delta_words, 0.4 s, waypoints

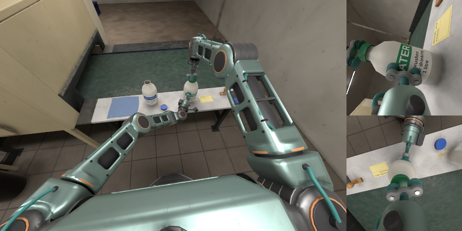R 120 496 631, 0 100 0, -99 0 -13, 40. L 112 624 587, 35 0 94, 2 100 -1, 0. Camera 716, 0 83 55, 100 0 0

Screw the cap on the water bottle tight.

R right 23 away 4 tipaway 0 L right 1 down 1 tipaway 0
